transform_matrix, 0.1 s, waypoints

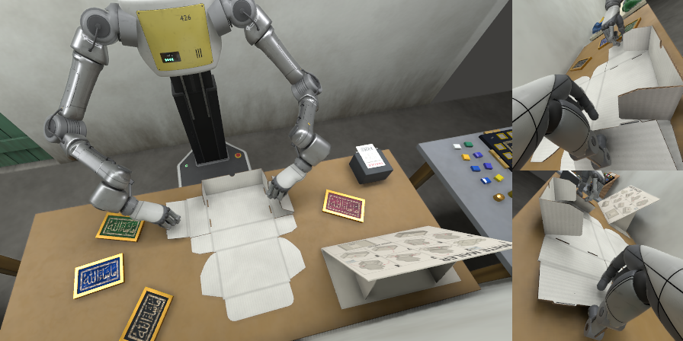R 628 -172 19, 9 20 -98, 42 88 22, 14, tips 16 30 122, 18 74 123, 7 47 80, -11 44 72. L 633 236 56, 9 -19 -98, -40 89 -21, 13, tips 16 -31 121, 18 -74 124, 7 -47 80, -11 -44 72. Base. Camera 1035 52 877, -53 14 -83, 25 97 0
right matrix: -0.902 0.421 0.093 0.628 0.431 0.881 0.197 -0.172 0.001 0.218 -0.976 0.019; gripper: 0.014; thumb: 0.016 0.030 0.122; index: 0.018 0.074 0.123; middle: 0.007 0.047 0.080; ring: -0.011 0.044 0.072
left matrix: -0.910 -0.405 0.091 0.633 -0.415 0.889 -0.193 0.236 -0.002 -0.213 -0.977 0.056; gripper: 0.013; thumb: 0.016 -0.031 0.121; index: 0.018 -0.074 0.124; middle: 0.007 -0.047 0.080; ring: -0.011 -0.044 0.072
base: 0.000 0.000 0.000

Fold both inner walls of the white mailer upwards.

right matrix: -0.902 0.422 0.088 0.628 0.431 0.881 0.195 -0.172 0.005 0.214 -0.977 0.019; gripper: 0.013; thumb: 0.016 0.032 0.121; index: 0.017 0.073 0.123; middle: 0.007 0.047 0.079
left matrix: -0.913 -0.399 0.084 0.633 -0.408 0.891 -0.199 0.228 0.005 -0.216 -0.976 0.044; gripper: 0.012; thumb: 0.016 -0.032 0.121; index: 0.017 -0.074 0.124; middle: 0.006 -0.047 0.080; ring: -0.011 -0.043 0.071
